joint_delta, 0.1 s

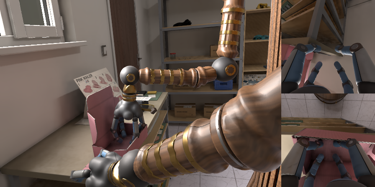R joints -80 4 55 96 -6 -91 -23, 537 -17 25, 13 1 -99, 68 73 9, 52, tips 0 -36 179, 37 0 179, 0 36 179, -36 0 179. L joints -83 -53 38 96 66 2 -62, 542 288 26, 70 -47 -54, -7 71 -70, 70, tips 0 45 179, 45 0 179, 0 -45 179, -45 0 179. Torso joints 578. Base. Camera 202 806 454, 29 -92 -25, -96 -28 -8

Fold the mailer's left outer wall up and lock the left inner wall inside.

R496493498494501514507505t500496502i502496502m500500500r500500500 L533507519534508446473501t500501500i500500500m500500500r500500500 B500500500
